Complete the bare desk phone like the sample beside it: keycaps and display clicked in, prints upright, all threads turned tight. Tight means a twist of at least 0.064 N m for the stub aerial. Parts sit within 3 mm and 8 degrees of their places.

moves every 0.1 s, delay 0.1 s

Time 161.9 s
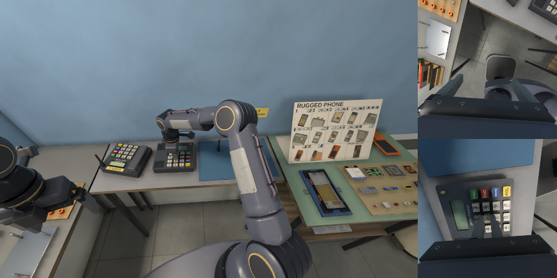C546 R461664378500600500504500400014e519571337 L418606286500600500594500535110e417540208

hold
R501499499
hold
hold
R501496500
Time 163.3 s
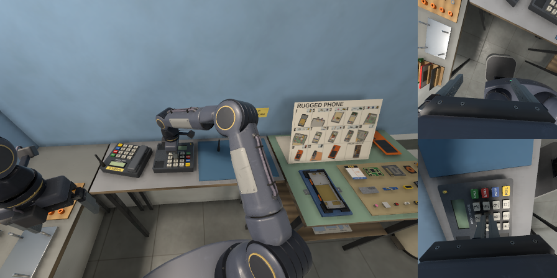C546 R461663378500600500504500400006e519570336 L418606286500600500594500535110e417540208

hold
R501501499
R501503499
R501505499
R501506500
R500507500
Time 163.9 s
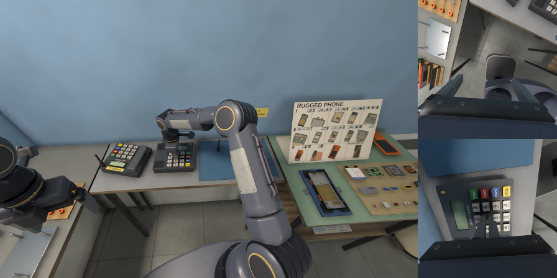C546 R461664378500600500504500400006e519571337 L418606286500600500594500535110e417540208

R501511500
R501511500
R501507500
R501503500
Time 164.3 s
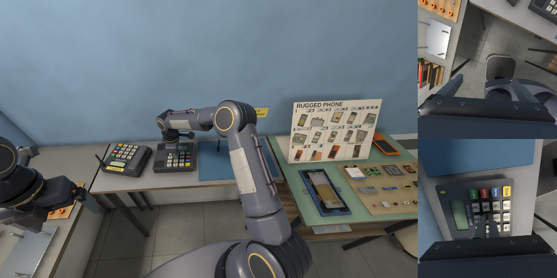C546 R461664378500600500504500400006e518571338 L418606286500600500594500535110e417540209

R501498500
R501495500
R501494499
hold
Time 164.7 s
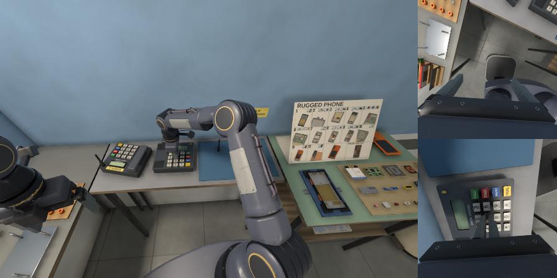C546 R461663378500600500504500400006e519570336 L418605286500600500594500535110e417540208

hold
hold
R501493500500499500534
R505487500500498500500
R517487501500492500500
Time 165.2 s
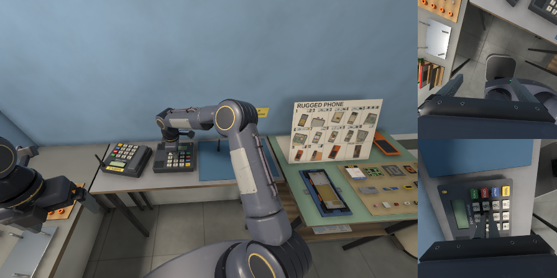C546 R462661378500600500505500400007e520569336 L418606286500600500594500535110e417540208

R534493502500485500500
R552497503500476500500e543490501
R566498504500468500500
R572499505500465500500
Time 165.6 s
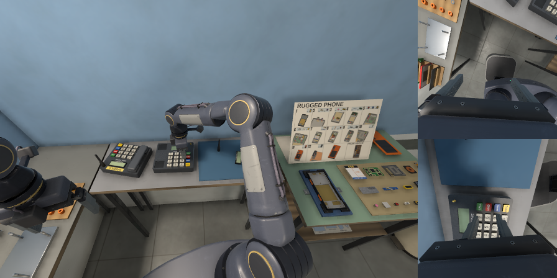C546 R477658379500600500531500405040e536564335 L418605286500600500594500535110e417540208

R575500505500464500500
R574500504499464500500
R573499504499465500500e550497488
R573499505500465500500e548499487
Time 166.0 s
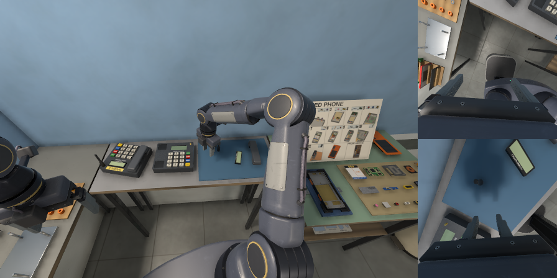C546 R508658381500600500573500432040e557561331 L418605286500600500594500535110e417540208

R572500505500465500500e543500485
R559500503500471499500e532501487
R543500502500478499500
R524502501500487500500
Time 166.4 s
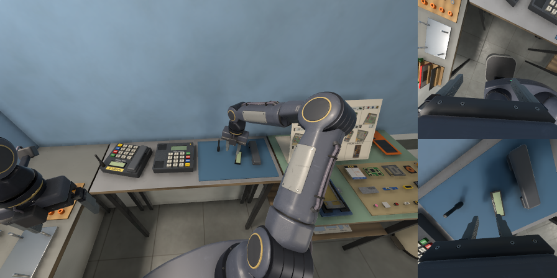C546 R534659383500600500596500471040e571561325 L418606286500600500594500535110e417540208

R510506500500495500500
R501509499
R500511499
R500508499
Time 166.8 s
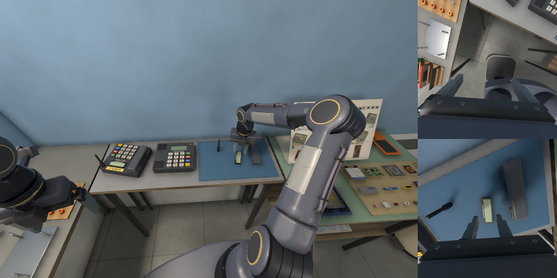C546 R539662384500600500598500479040e573563326 L418606286500600500594500535110e417540208

hold
hold
hold
hold
R500503499
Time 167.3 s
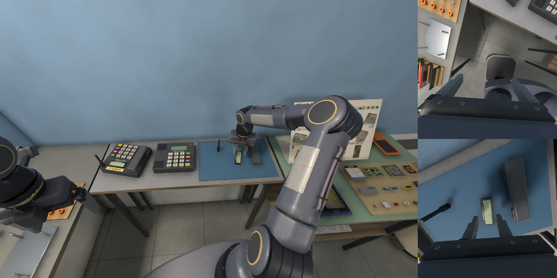C546 R539663384500600500598500478040e573563326 L418606286500600500594500535110e417540208

R500508500
R500514500
R500516499
R500514499
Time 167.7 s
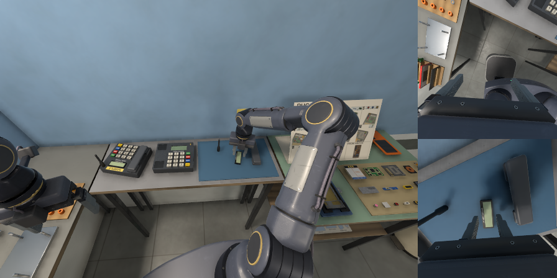C546 R539669384500600500598500478040e572565328 L418606286500600500594500535110e417540208

R500511499
R500507499
R500504499
hold
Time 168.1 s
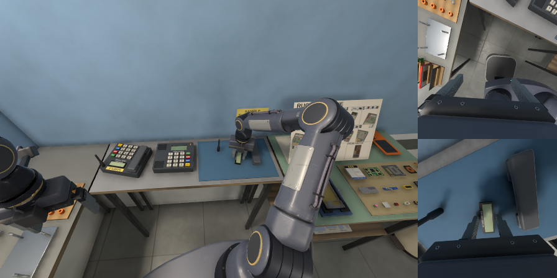C546 R539672384500600500598500478040e572567330 L418606286500600500594500535110e417540208

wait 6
R500499499500500500460
hold
hold
hold
hold
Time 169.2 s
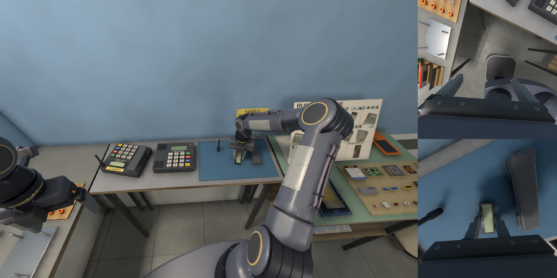C546 R539672384500600500598500478029e572567330 L418606286500600500594500535110e417540208

hold
R500496499
R500491499
R497479499500498500500
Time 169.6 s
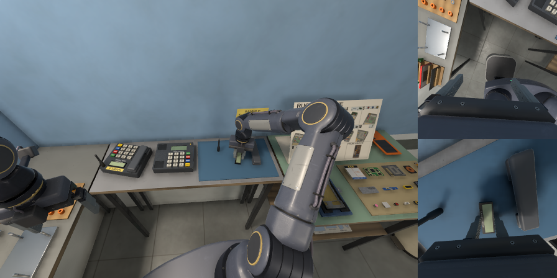C546 R539671384500600500598500478029e572566329 L418606286500600500594500535110e417540208

R493464500500495500500
R481453502500487500500e496486490
R464450504500475500500e490491497
R449452507500465500500e482498507
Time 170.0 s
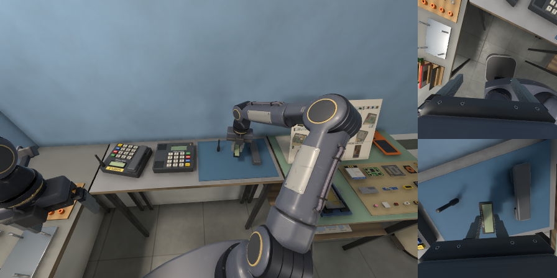C546 R531654385500600500600500497029e570561326 L418606286500600500594500535110e417540208

R436454509500457500500e474504515
R432466509500454500500e468511522
R430481508501452500500e462518526
R432493508501453500500e458523527
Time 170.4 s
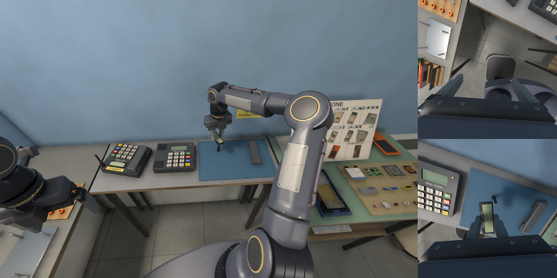C546 R504640389500600500581500558029e558565334 L418606286500600500594500535110e417540208

R431498509501453500500e452527526
R433501509500454500500
R434504508500454500500
R442512507501459500500
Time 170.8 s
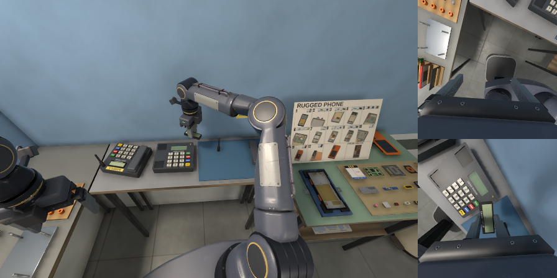C546 R476640393500600499527501596029e536577343 L418605286500600500594500535110e417540208

R456525505501469501500
R475535504501481501500
R490539502501491501500
R498532500
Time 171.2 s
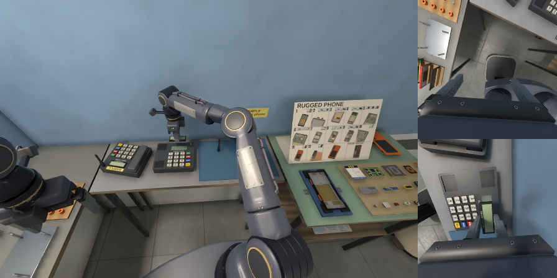C546 R462653394500600500495500600029e524587346 L418605286500600500594500535110e417540208

R501521499500500500500
R501509500
hold
hold
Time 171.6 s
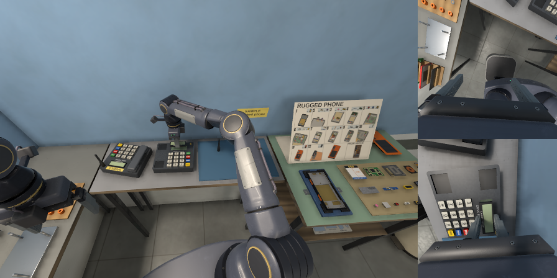C546 R462659395500600500495500600029e523589347 L418605286500600500594500535110e417540208

hold
hold
hold
R502499499
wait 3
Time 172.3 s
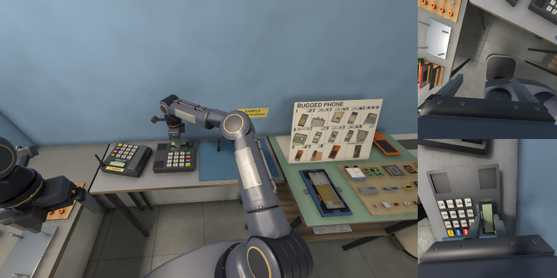C546 R463659395500600500495500600029e524589347 L418605286500600500594500535110e417540208

R501505499e502506502
R500511499
R500512499
R500509499
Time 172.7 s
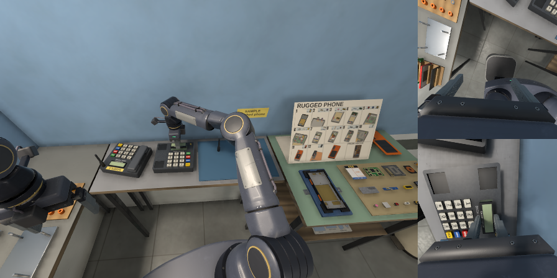C546 R462662394500600500495500600029e524591348 L418606286500600500594500535110e417540208

R501507499
R501505500
R501503500
R501501499
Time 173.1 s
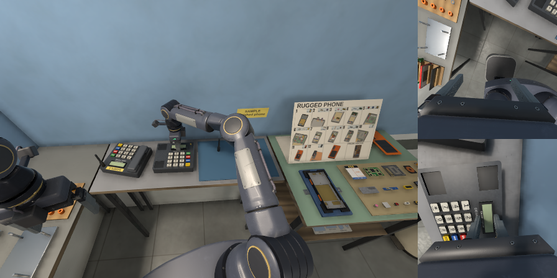C546 R463665395500600500495500600029e524593348 L418606286500600500594500535110e417540208

R501500499
hold
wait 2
R500504499
R500509499
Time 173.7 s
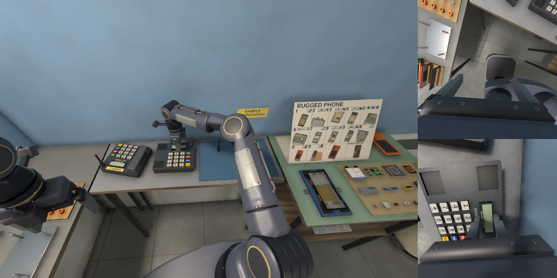C546 R463665395500600500495500600029e524593348 L418606286500600500594500535110e417540208

R501514499
R501518499
R501513499
R501508499
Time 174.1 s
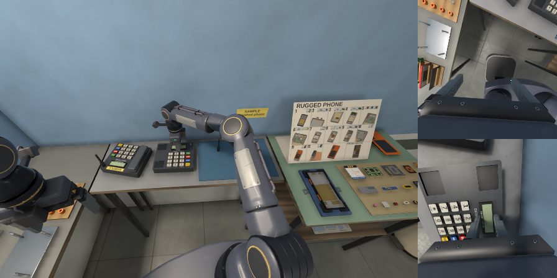C546 R462666395500600501495499600029e524593349 L418606287500600500594500535110e417540209

R501502499
R501498499
R501497499
hold
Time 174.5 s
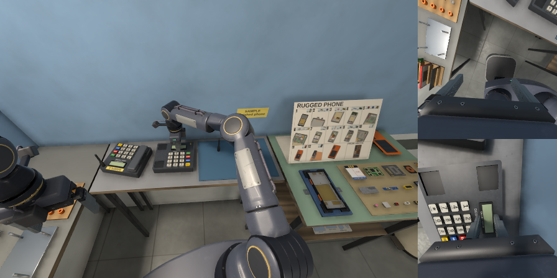C546 R463666395500600500495500600029e524592348 L418606286500600500594500535110e417540208

hold
hold
R501499499500500500500
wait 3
R501499499500500500510
R501499499500500500507
hold
hold
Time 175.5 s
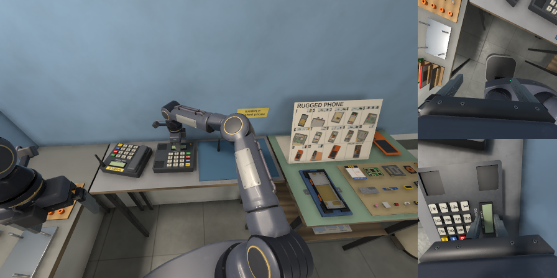C546 R463666394500600500495500600029e524592348 L418606286500600500594500535110e417540208

hold
hold
R500497499
R500492499
R500489499
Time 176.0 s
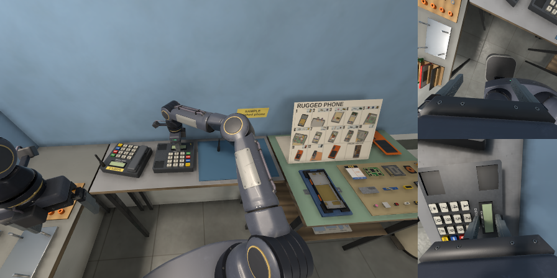C546 R463665394500600500495500600036e524592348 L418606286500600500594500535110e417540208

R501492499
R501497499
hold
hold
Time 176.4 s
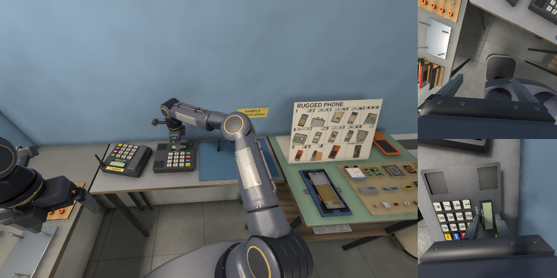C546 R463662395500600500495500600036e524591347 L418606286500600500594500535110e417540208

hold
R506493499500502500518
R514484499500506500500
R533471498500515500500
R551464497500524500500
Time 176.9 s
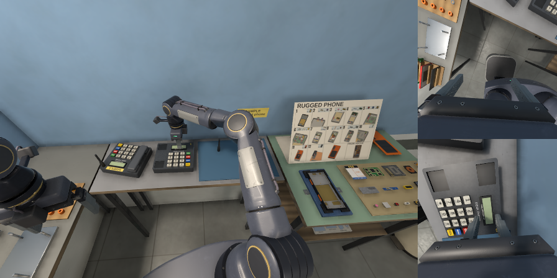C546 R469656394500600500506500600036e530585346 L418606286500600500594500535110e418540208

R564472497500530500500e554469488
R570485497500533500500e555475486
R573494497499534500500
R573497496499534500500
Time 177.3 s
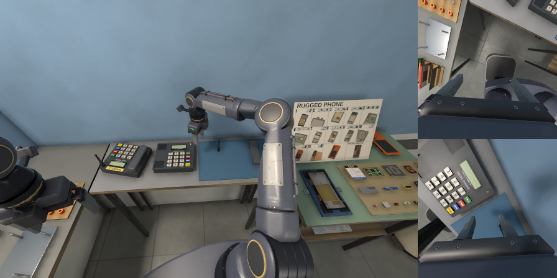C546 R497649393500600500550500587054e552573340 L418605286500600500594500535110e417540208

R572499496500534500500
R572499496500534500500
R571499496500533500500e534488477
R571500496500533500500
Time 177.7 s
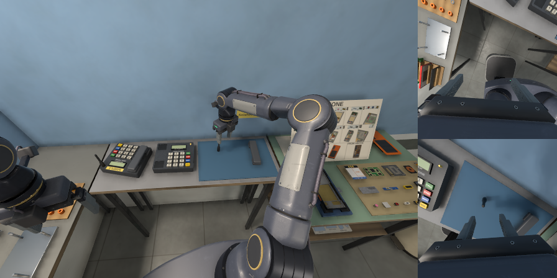C546 R527648392500600500585500553054e569565330 L418605286500600500594500535110e417540208

R571500496500533500500
R567499497500532500500
R555500497499526500500
R540503498500519500500
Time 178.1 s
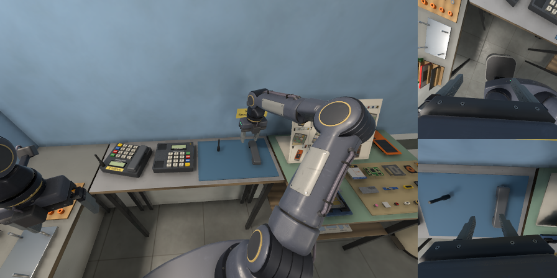C546 R554649391499600500599501510054e578561321 L418605286500600500594500535110e417540208

R523513498500511499500
R510522498
R501522499
R500515499500500500500e504508505
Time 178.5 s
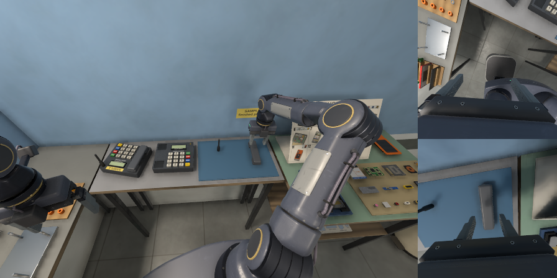C546 R561656391500600500600500500054e579564322 L418605286500600500594500535110e417540208

R499506499
hold
hold
R500499499
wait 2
R499499499
hold
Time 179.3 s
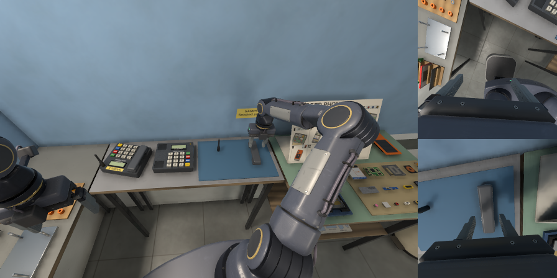C546 R560658391500600500600500500054e580565323 L418605286500600500594500535110e417540208

hold
hold
R500506499
R500514499
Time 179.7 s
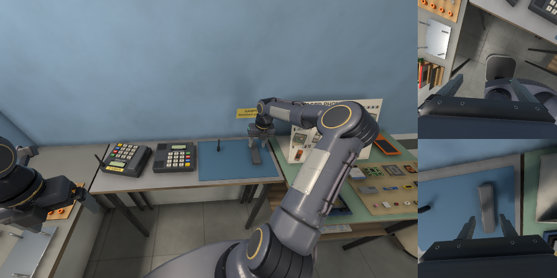C546 R560659391500600500600500500054e580565323 L418605286500600500594500535110e417540208

R500521499
R500524499
R500523499
R500518499
